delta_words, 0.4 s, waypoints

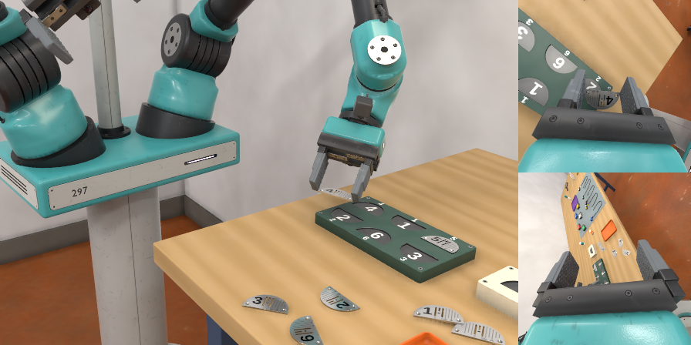R -185 82 670, 58 45 -68, -75 63 -23, 94. L 123 359 846, -37 71 -60, -90 -12 41, 57. Camera 428, 0 37 93, 100 -1 0

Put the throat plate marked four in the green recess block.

R right 0 L right 45 down 2 away 23 tipnear 5 cw 17 tipright 1 close 11
